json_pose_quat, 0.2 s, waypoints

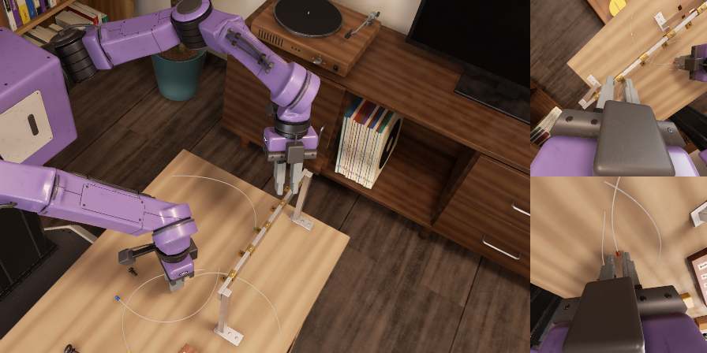R 526 23 29, 0 0 -100, 88 -48 0, 17. L 640 241 219, 23 -25 -94, -74 -68 0, 20. Base. Camera 865 -376 1040, -26 58 -78, 84 53 12
{"right": {"position": [0.526, 0.023, 0.029], "rotation": [0.002, 0.859, 0.512, 0.000], "gripper": 0.017}, "left": {"position": [0.640, 0.241, 0.219], "rotation": [0.070, 0.901, -0.397, 0.159], "gripper": 0.020}, "base": [0.000, 0.000, 0.000]}

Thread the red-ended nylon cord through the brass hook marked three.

{"right": {"position": [0.527, 0.024, 0.022]}, "left": {"position": [0.641, 0.241, 0.219]}}
